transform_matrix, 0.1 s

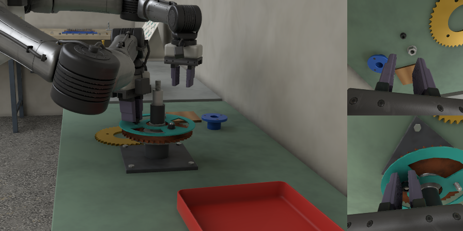R 396 -139 113, 5 -5 -100, 63 78 0, 14. L 533 46 161, 0 0 -100, -92 38 0, 30. Base. Camera 419 -1238 418, 7 96 -27, 100 -6 3
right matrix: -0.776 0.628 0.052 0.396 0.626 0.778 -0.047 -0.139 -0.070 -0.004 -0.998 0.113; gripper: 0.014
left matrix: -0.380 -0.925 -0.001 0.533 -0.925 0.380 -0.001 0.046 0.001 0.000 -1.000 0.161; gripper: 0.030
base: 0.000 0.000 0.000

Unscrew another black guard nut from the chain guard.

right matrix: -0.977 0.201 0.068 0.394 0.200 0.980 -0.017 -0.145 -0.070 -0.003 -0.998 0.113; gripper: 0.007
left matrix: -0.380 -0.925 0.000 0.534 -0.925 0.380 -0.001 0.045 0.001 0.000 -1.000 0.161
